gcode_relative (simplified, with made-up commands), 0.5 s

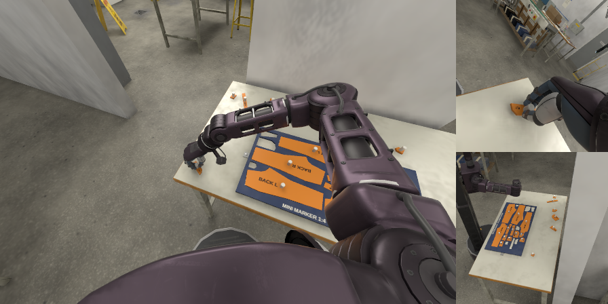R 405 63 821, 0 0 -100, 4 100 0, 6, tips 13 29 105, 21 47 106, 6 47 105, -8 34 51, -18 33 47. Base. Camera 120 -11 1344, 53 -7 -85, -14 -99 0

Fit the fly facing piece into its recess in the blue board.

G91 G1 X-5.7 Y-68.3 Z54.5 A0.1 B0.1 C-15.8 S0.0
